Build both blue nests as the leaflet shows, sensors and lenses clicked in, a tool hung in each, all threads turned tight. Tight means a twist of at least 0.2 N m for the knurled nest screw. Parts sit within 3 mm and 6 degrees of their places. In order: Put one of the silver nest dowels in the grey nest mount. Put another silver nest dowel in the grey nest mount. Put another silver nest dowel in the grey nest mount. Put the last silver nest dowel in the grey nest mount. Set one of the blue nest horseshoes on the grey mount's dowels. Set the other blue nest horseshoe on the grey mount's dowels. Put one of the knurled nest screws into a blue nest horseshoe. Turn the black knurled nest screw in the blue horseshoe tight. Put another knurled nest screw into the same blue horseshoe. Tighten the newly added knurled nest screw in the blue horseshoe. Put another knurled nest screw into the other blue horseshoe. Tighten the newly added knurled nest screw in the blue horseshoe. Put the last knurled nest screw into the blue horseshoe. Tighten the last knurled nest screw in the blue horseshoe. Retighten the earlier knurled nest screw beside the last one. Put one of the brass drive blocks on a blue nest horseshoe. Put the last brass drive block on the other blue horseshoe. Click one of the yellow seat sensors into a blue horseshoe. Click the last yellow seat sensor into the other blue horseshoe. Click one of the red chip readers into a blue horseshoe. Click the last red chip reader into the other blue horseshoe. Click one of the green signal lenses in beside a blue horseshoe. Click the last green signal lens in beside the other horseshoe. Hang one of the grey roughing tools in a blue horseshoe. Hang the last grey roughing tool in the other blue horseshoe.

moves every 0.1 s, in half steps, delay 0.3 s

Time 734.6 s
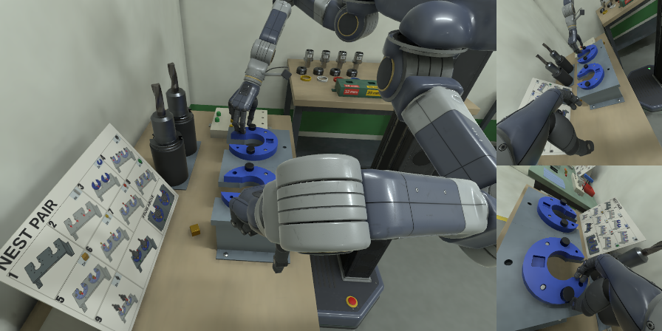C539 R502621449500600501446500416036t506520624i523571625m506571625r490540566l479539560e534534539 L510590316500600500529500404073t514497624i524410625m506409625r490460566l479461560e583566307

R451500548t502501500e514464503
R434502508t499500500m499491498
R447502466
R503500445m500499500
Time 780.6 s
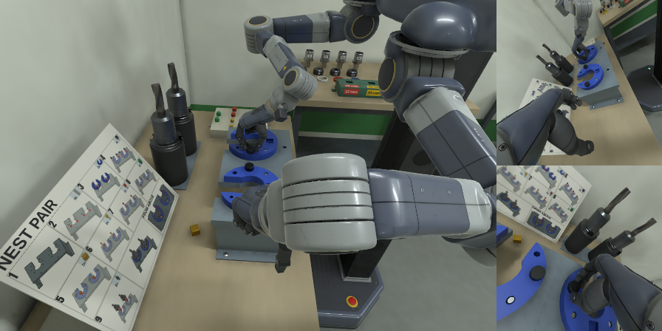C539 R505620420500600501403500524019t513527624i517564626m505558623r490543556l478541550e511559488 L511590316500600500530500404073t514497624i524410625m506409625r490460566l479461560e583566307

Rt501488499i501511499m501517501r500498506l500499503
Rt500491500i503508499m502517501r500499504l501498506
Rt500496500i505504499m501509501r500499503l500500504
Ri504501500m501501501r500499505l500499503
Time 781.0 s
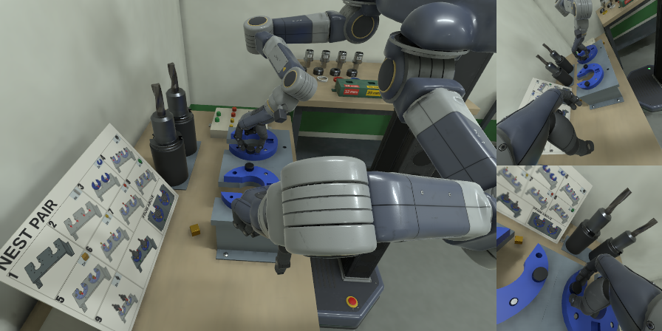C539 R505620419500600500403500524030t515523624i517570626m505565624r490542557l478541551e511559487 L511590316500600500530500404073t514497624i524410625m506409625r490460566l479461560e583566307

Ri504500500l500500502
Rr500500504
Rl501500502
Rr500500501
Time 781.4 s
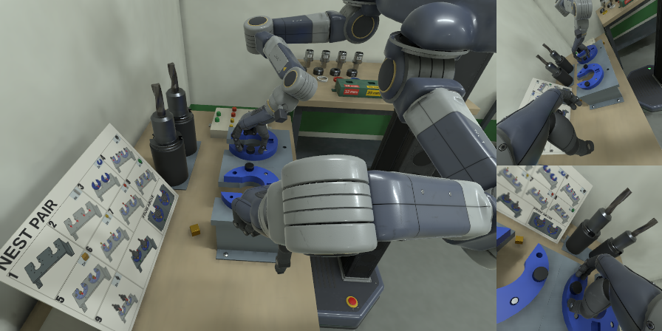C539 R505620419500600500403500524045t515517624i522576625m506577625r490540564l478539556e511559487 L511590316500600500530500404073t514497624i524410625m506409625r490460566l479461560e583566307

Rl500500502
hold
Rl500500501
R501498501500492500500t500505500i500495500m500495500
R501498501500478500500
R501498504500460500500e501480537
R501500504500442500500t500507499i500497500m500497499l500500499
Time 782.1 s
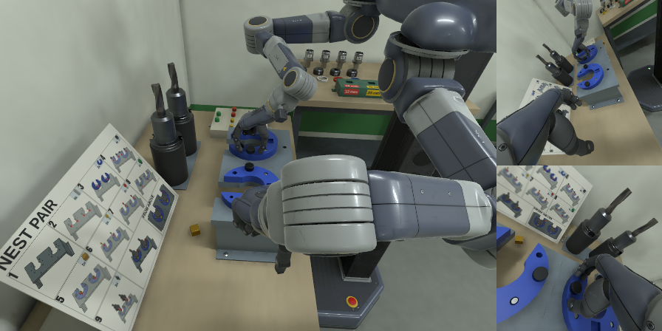C539 R505620419500600500403500523044t515517624i523576625m506576625r490540566l478539559e511559488 L510590316500600500530500404073t514497624i524410625m506409625r490460566l479461560e583566307

R503500503500434500500t500501500i501500500m500499500l501500500e507474568
R503498503500430500500t500505499i500497499m500497499
R501498501500430500500t500498500i500501500m500501500l500500501e515472568
R501498501497430500500e518464562
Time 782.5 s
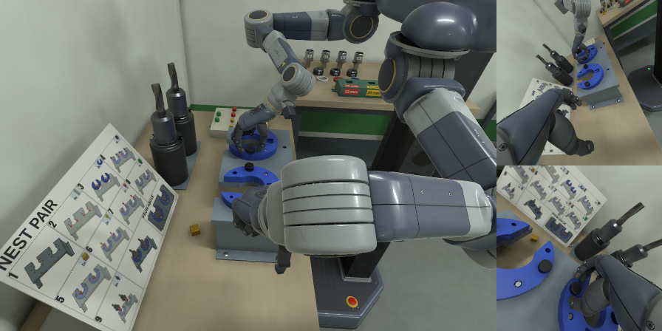C539 R505621419500600500401500488032t515524624i524570625m506570625r490540566l478539559e511554499 L511590316500600500530500404073t514497624i524410625m506409625r490460566l479461560e583566307

R503498503497438500500t500497501m500502501
R503498503499452499500
R496498504499470499500
R490498510
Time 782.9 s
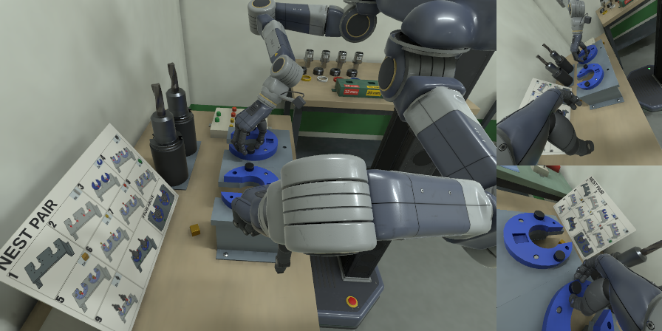C539 R505620419500600500420500439033t515523624i524571625m506571625r490540566l478539560e515547512 L511590316500600500530500404073t514497624i524410625m506409625r490460566l479461560e583566307

R479498507
R466498498500500500500
R485498478e488494472
R529498456e481504454
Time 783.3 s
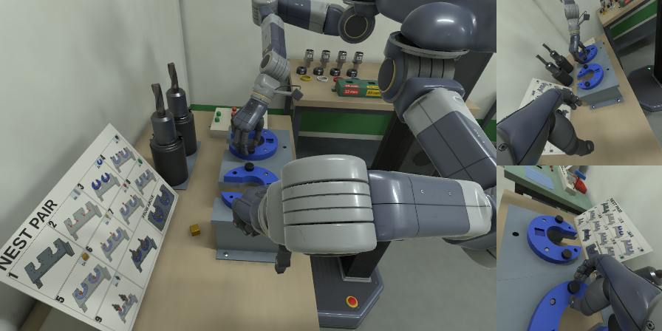C539 R503620420500600500433500426034t515522625i524571625m506571625r490540566l478539560e516544516 L510590316500600500530500404073t514497624i524410625m506409625r490460566l479461560e583566307

R560500469e488518469
R574500510t510505500e504516513
R539496546t511509500e519500546
R483496564t502503500e528482560
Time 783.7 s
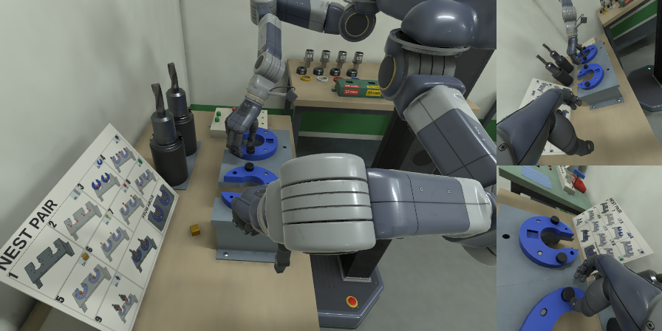C539 R502620416500600501433501426041t503516624i524571625m506571625r490540566l478539560e514545510 L510590316500600500530500404073t514497624i524410625m506409625r490460566l479461560e583566308

R446502542t499500500e515476528
R435504496m499491498e491488480
R468502455i498495500e476502447
R524500437i500499500m500499500e475516440
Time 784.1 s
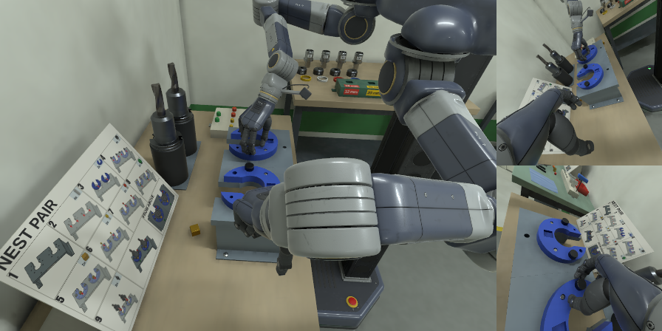C539 R508619422500600499434499425038t517523624i525573626m507579627r490540566l478539560e517544518 L511590315500600500530500405073t514497624i524410625m506409625r490460566l479461560e583566307

R559496465m500501500e487516468
R574496510t510506500e504512513
R538496547t511509500e518496545
R481500565t502502500e528482560
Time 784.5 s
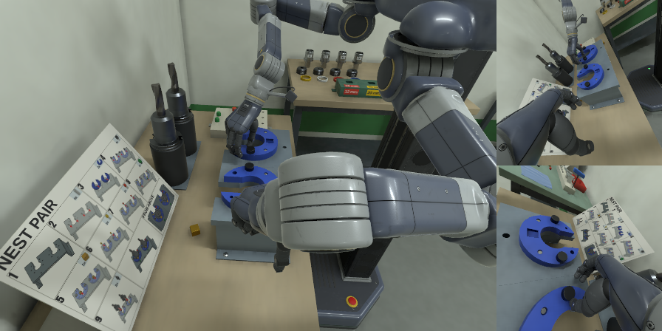C539 R502621416500600501433501426041t503515624i524571625m506571625r490540566l478539560e514544510 L510590317500600500529500404073t514497624i524410625m506409625r490460566l479461560e583566307

R444502541m499496499e515476531
R435504496m499490498
R467500457t499499500i498495499m500497499
R524498440
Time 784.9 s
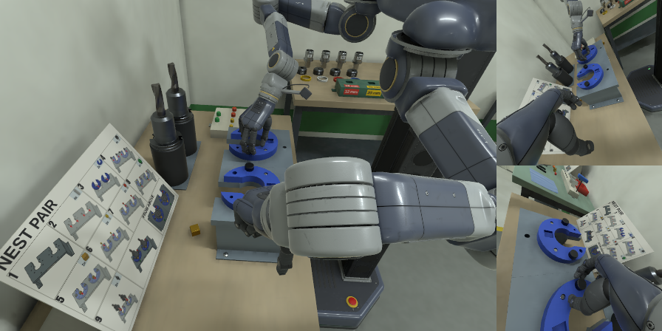C539 R507620423500600499434499425039t516523624i526577626m507577626r490540566l478539560e517542518 L511590315500600500530500405073t514497624i524410625m506409625r490460566l479461560e583566307

R560496464m500501500e487516465
R574496510t509505500e504508510
R536496549t510509500e519496546
R480498564t502503500e527478559
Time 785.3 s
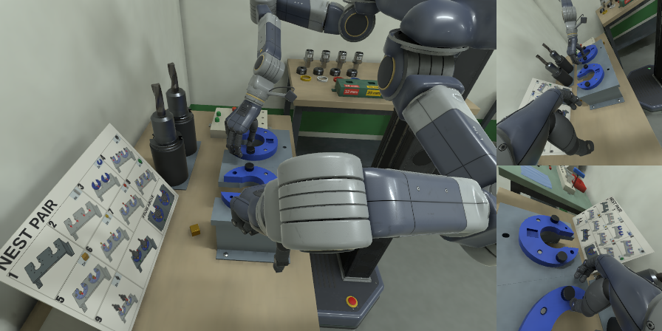C539 R503621416500600501433501426041t503515624i523571625m506571625r490540566l478539560e514544509 L510590317500600500529500404073t514497624i524410625m506409625r490460566l479461560e583566308

R450502549t500501500e519476538
R451504514t499499500m499490498e500488497
R479502485t499499500m500496500e488500475
R512498473i500498500m500499500e487510473
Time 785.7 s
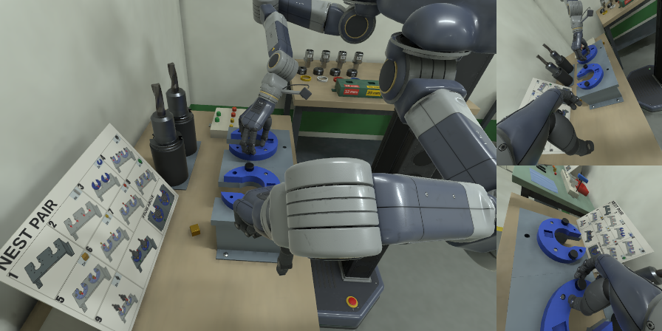C539 R507620422500600499434499425039t516523624i525577626m507577626r490540566l478539560e518541518 L511590315500600500530500405073t514497624i524410625m506409625r490460566l479461560e583566307

R526498478m500501500e490508479
Ri500500501m500501500
R506498500i500501500
hold
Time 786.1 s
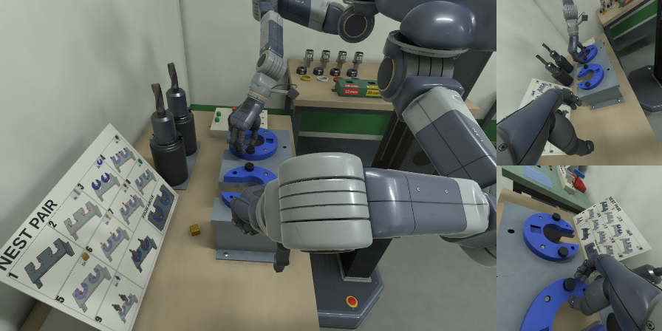C539 R504620420501600500433500426033t515523624i523571625m506570625r490540566l478539560e516542514 L510590316500600500529500404073t514497624i524410625m506409625r490460566l479461560e583566307

R500500503
hold
hold
hold
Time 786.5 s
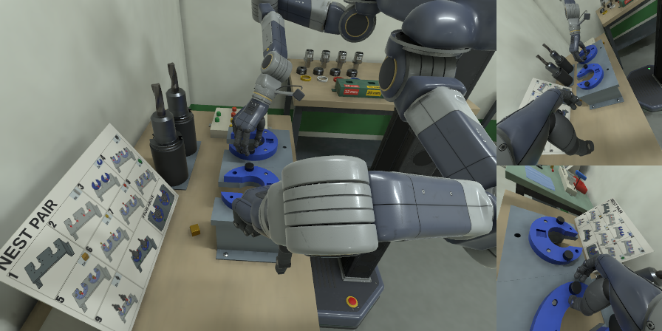C539 R505620419500600500433500426034t515522624i524571625m506571625r490540566l478539560e515542513 L511590316500600500530500404073t514497624i524410625m506409625r490460566l479461560e583566308

hold
R504500501t500505500i500496500m500495500
hold
R503500500i500496500m500495500
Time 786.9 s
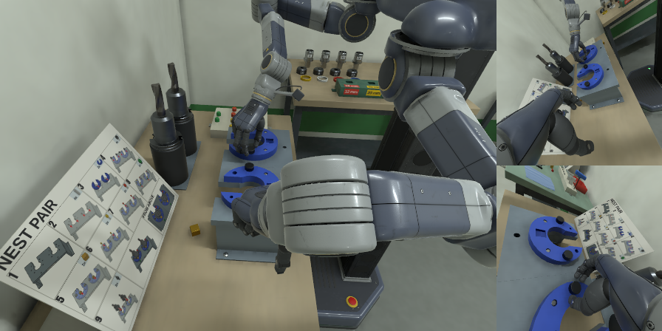C539 R505620419500600500433500426034t515522624i524572625m506571625r490540566l478539560e515542513 L511590316500600500530500404073t514497624i524410625m506409625r490460566l479461560e583566307

Rt500504500i500496500m500495500
Rt500499500i500496500m500495500
Ri500496500m500495500
Ri500496500m500499500
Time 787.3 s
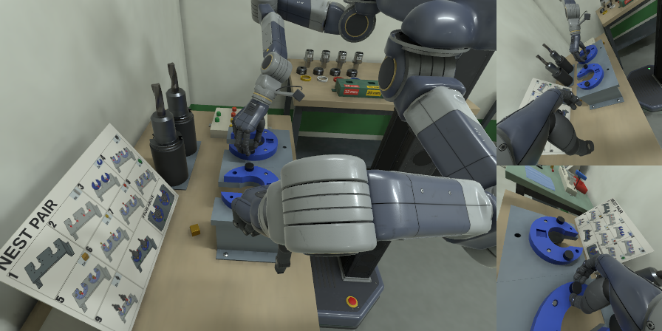C539 R505620419500600500433500426025t515526625i524567625m506565625r490540566l478539560e515542513 L511590316500600500530500404073t514497624i524410625m506409625r490460566l479461560e583566307

Ri500496500m500501500
R503500503500504500500i500496500
R503500503500508500500i500495500
R503500503500512500500t501514497i499495498m499493497r500500499l501500499
R503500503500516500500t502523493i498490496m499488495r500500497l501500497
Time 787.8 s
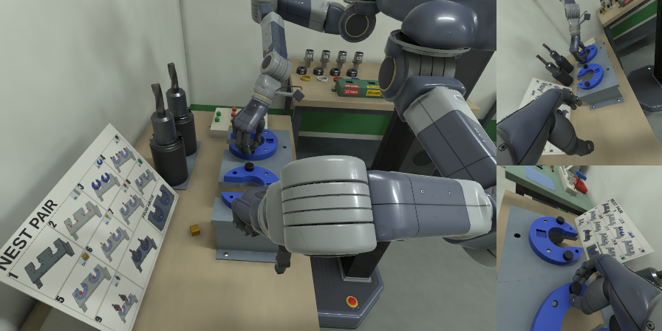C539 R505620419500600500433500426023t515525624i524562625m506563626r490540566l478539560e515542513 L510590316500600500530500404073t514497624i524410625m506409625r490460566l479461560e583566307

R503498503499518501500t502520494i498491496m499490496
R501498501499518501500t503523493i498489496m500489496r500500497l501500497
R501498501500516500500t504526491i498487495m500487495r500500497l500500498
R501498501501516501500t505528490m500486494l500500498
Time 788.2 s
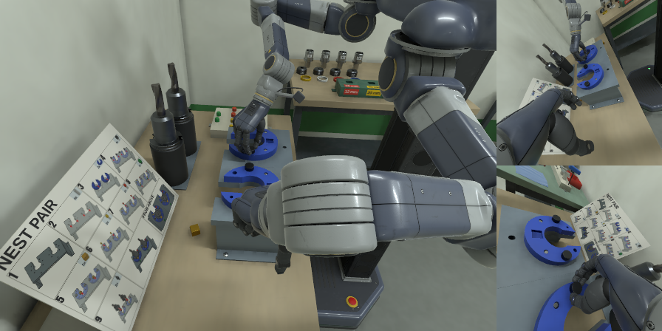C539 R505621419500600500426500433019t514528624i524561625m506562625r490540564l479539558e515545512 L511590316500600500530500404073t514497624i524410625m506409625r490460566l479461560e583566307

R501498501500518500500t505531487i497485494m499484492r500500497l500500498e493502482
R501498501500518500500t507534485i496484493m499482491r500500497l500501498
R500498503500518500500t508536484i496483493l500501498
R500498503500518500500m499481491r500501498l500501498
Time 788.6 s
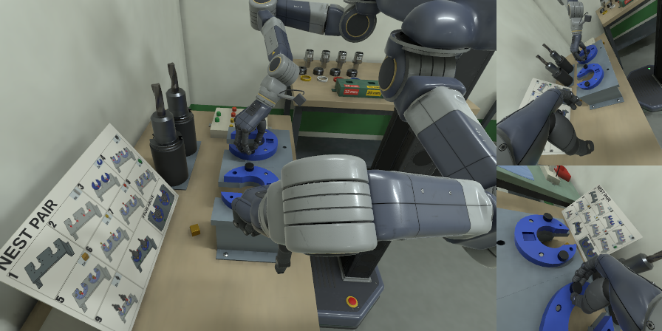C539 R505621419500600500418500443017t513529624i525559625m507562625r490540561l479540555e514547509 L511590316500600500530500404073t514497624i524410625m506409625r490460566l479461560e583566307

R500498503500518500500l500501498
R501498504500518500500
R501498504501518501500t512536483i496485493m497480490r499501499
R501498504501518501500
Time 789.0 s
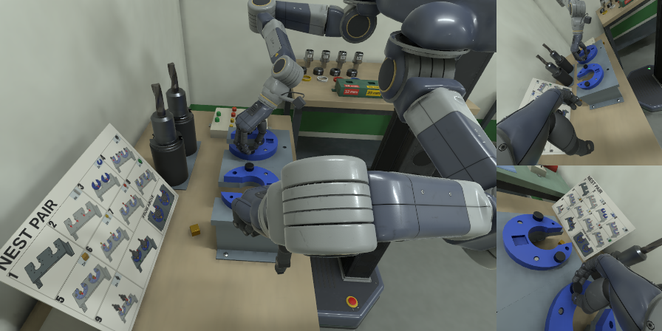C539 R505621419500600500411500455017t510529624i524558625m508562625r491540558l479541553e513549506 L511590316500600500530500404073t514497624i524410625m506409625r490460566l479461560e583566307

R501498504500518500500
R500498506500518500500t516535483r500501499l500501499e495498482
R499498507500520500500
R499498507500520500500t518535484m498479489r500502499
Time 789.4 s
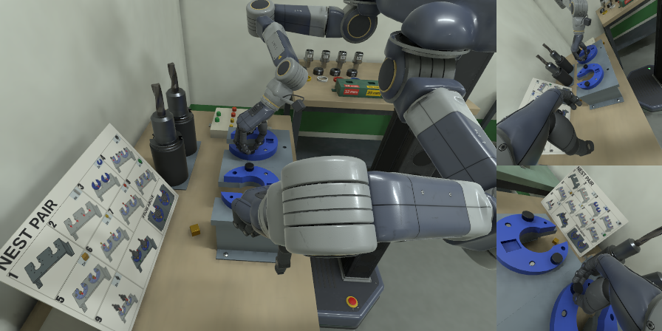C539 R505621418500600500406500465016t508530623i523558624m507563625r490541557l478541552e512550503 L511590316500600500530500404073t514497624i524410625m506409625r490460566l479461560e583566307

R500498508501520499500
R502498507503520500500t520536484
R501498504501520501500
R501498504500520500500t520536483i497484493m501482491
